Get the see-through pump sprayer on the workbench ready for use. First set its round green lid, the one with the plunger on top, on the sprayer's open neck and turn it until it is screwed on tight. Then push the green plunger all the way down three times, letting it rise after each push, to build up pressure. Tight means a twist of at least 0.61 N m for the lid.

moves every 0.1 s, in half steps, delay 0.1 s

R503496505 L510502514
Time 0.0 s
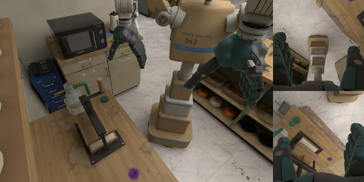C546 R490605420500600499598500481156t500404681i543593684m514593684r486593684l457593684e495507498 L573582339500600501402500520156t500597680i543407683m514407683r486407683l457407683e619543403

R503490507 L510494514e498502502
R503476507e507476485 L512480512e500486498
R503462505e507460483 L512466512e498462502
R503452505e509452483 L512456514e497446508
R503450507e509452483 L512456514e497448506
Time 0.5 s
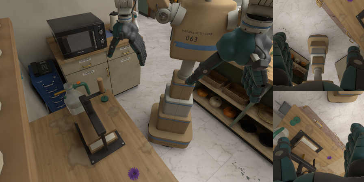C546 R490600420500600499598500481156t500404681i543593684m514593684r486593684l457593684e495503499 L573577339500600501402500520156t500597680i543407683m514407683r486407683l457407683e619538403

R503458507e510454481 L510462512e497458504
R503474505e510468481 L510478512e497470504
Le497490506
hold
hold
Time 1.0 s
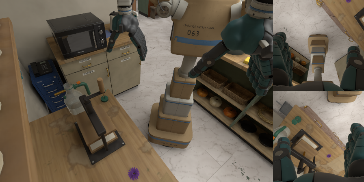C546 R490593420500600499598500481156t500404681i543593684m514593684r486593684l457593684e496494498 L573570339500600501402500520156t500597680i543407683m514407683r486407683l457407683e618527405

hold
hold
R501494506
R498492502498500502500
R488484498495502503500
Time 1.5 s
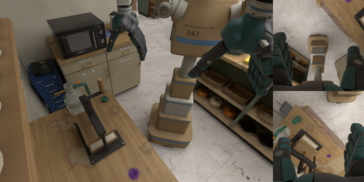C546 R490593420500600499598500481156t500404681i543593684m514593684r486593684l457593684e496494498 L573570339500600501402500520156t500597680i543407683m514407683r486407683l457407683e618527405

R475476493493504503500
R462468487489506504500
R450460485486508508500
R438452484484510509500
R428446485482512509500
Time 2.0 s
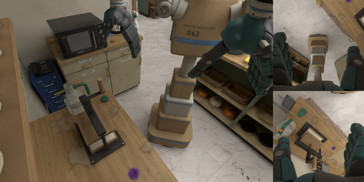C546 R479585416495599490597502475156t500404681i543593684m514593684r486593684l457593684e490499503 L573570339500600501402500520156t500597680i543407683m514407683r486407683l457407683e618527405

R417442485480516511500
R406442491478522510500
R397444497478526508500
R387448504478528508500
R384458511478532508500
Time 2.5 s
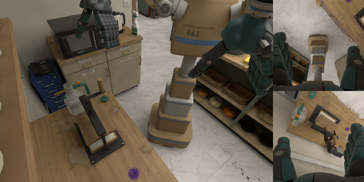C546 R452570411485595472590502457156t500404681i543593684m514593684r486593684l457593684e478513511 L573570339500600501402500520156t500597680i543407683m514407683r486407683l457407683e618527405

R383470519479538504500
R383486525482540501500e471560493
R388504532484542497500e472566487
R398522534487544495500e469582478
R409540530491544492500e469596468
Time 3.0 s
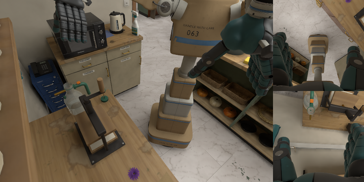C546 R419566413475590463569490428156t500404681i543593684m514593684r486593684l457593684e467532511 L573570339500600501402500520156t500597680i543407683m514407683r486407683l457407683e619527405

R424558527494544489500e468602451
R440572517498542487500e476604441
R458582508501538484500e485602428
R476586500505534483500e492594419
R493584493507532483500e499582414
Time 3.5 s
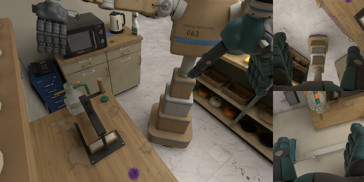C546 R400585416477593470534479408156t500404681i543593684m514593684r486593684l457593684e461554501 L573570339500600501402500520156t500597680i543407683m514407683r486407683l457407683e619528404

R506582487509530483500e506570412
R517576485511524484500e512560413
R525568484513520486500e516550415 Le495500505
R532558483512518488500e519540420
R532548483510514490500 Le496508501
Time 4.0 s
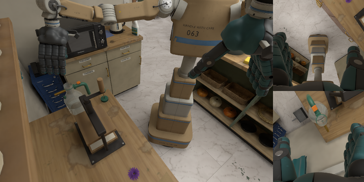C546 R402607411487598485508486401156t500404681i543593684m514593684r486593684l457593684e463570483 L573570338500600501402500520156t500597680i543407683m514407683r486407683l457407683e619527405

R531538487510510492500
R528528491507508493500
R521518494505506495500
R514508499503504496500
R510500502
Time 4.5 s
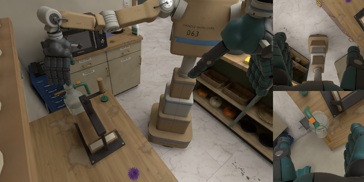C546 R408617407494600493499493400156t500404681i543593684m514593684r486593684l457593684e466575473 L573570338500600501402500520156t500597680i543407683m514407683r486407683l457407683e619527405

R507496505
hold
hold
R504496503t500501500i500499500m500499500r500499500l500499500
R504500503500502500500t500507500i500493500m500493500r500493500l500493500
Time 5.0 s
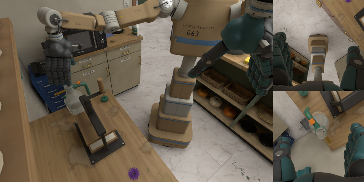C546 R409617407494600493499493400156t500404681i543593684m514593684r486593684l457593684e466576472 L573570339500600501402500520156t500597680i543407683m514407683r486407683l457407683e619527405

R504504503502504500500t500512500i500488500m500488500r500488500l500488500
R504506503502506500500i500489500m500489500r500489500l500489500 Le495504503
R502508500502508500500t500510499i500489500m500489500r500489500l500489500
R500510498502510500500t500509499i500489500m500489500r500489500l500489500 L515502519
R500512498502510498500t500510499i500489499m500489499r500489499l500489499
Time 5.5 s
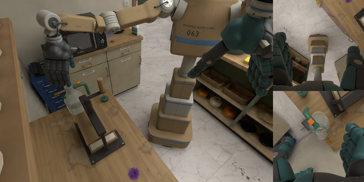C546 R408620406495600496493495400136t500417681i543578684m514578684r486578684l457578684e467576469 L573570339500600501402500520156t500597680i543407683m514407683r486407683l457407683e618526405

R502514498502510498500t500510499i500490499m500490499r500490499l500490499
R502514498502510500500t500511500i500489500m500489500r500489500l500489500 Le498512498
R502514500502510500500t500511500i500488500m500488500r500488500l500488500
R502514500502510500500t500512500i500487500m500487500r500487500l500487500 L513502519
R502512500502510500500t500511500i500488500m500488500r500488500l500488500
